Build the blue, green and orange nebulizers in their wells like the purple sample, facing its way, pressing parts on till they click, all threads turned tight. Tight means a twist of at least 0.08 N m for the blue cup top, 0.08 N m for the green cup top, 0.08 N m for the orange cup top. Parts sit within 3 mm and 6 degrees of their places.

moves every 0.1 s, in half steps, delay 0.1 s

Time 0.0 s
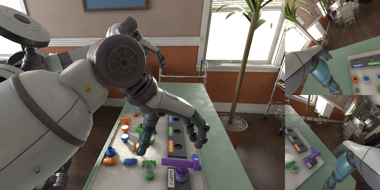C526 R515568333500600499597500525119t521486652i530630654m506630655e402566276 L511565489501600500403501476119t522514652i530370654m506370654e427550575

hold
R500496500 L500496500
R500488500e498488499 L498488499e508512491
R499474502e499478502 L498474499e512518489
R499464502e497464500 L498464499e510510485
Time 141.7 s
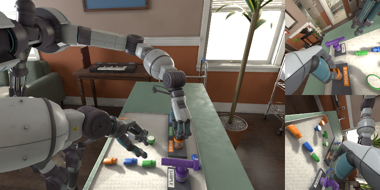C526 R499607371563577489516501599024t521527653i522589655m509554593e384523282 L538619404501600499480501598009t524459653i531431654m506429654e487539531

L503510503500568503500e493558451
L503512503500578503500
L503512503502582501500
L502512501502584501500
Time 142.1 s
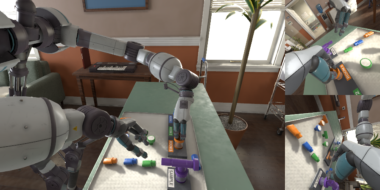C526 R499607371563577489516501599024t521527653i522589655m509554593e384523282 L539619404500600498530502596009t524459652i531431654m506428654e487548522

L503510503502584501500t498477492
L504512501502584501500e506484379
L504510501503582500500e504476372
L503510500503580500500e496476368
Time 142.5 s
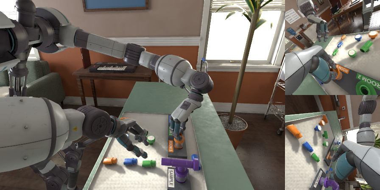C526 R499607371563577489516501599024t521527653i522589655m509554593e384523282 L539619405500600498578501563009t524459653i531431654m506428654e488548501

L501510498504562501500e490480392
L501510498504538501500
L503510500503518500500
hold
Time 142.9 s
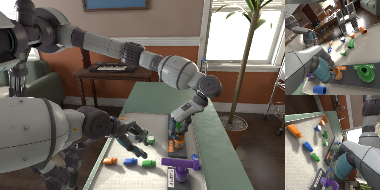C526 R499607371563577489516500599024t521527653i522589655m509554593e384523282 L539619405499600499596501530009t523459653i531431654m506428654e487544482

L502510501503502500500
hold
Lt498481493i498511496m501509496
L502506501t499493498i499504499m500503499
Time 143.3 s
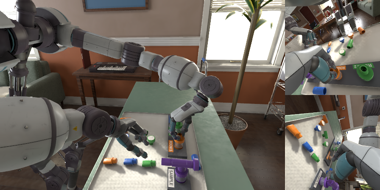C526 R499607371563577489516501599024t521527653i522589655m509554593e384523282 L540619405500600500596500528009t523459653i531431654m506428654e487543479

L502504501500500500500t500501500i501500500m500499500
L502502501i501500500
L500500500498498499500i500499500
L500498500500490500500t500501500m500499500
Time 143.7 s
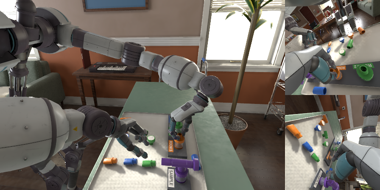C526 R499607371563577489516501599024t521527653i522589655m509554593e384523282 L540619405500600500596500528012t524461653i531429654m505427654e487543480

L500498500500478500500t500502500i500497500m500498500
L498498499500462500500t499506500i500491500m500492500
L499498502501448498500t499507500i499487500m501490500
L499500502498434499500t498505500i499491500m501493500e505516602
